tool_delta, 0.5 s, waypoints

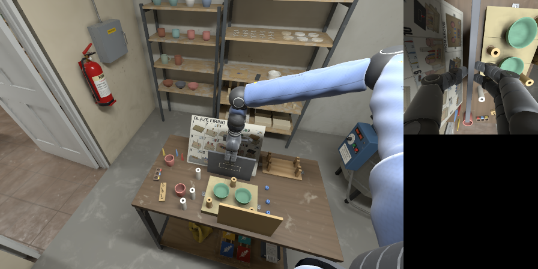R 150 736 603, 1 100 0, -26 0 -97, 11, tips 0 -17 177, 15 16 178, -15 16 178. Base. Camera 904, 0 68 73, 100 0 0

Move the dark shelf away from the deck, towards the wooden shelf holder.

R500500500500500500489t500530485i500477491m500477491 B500500500
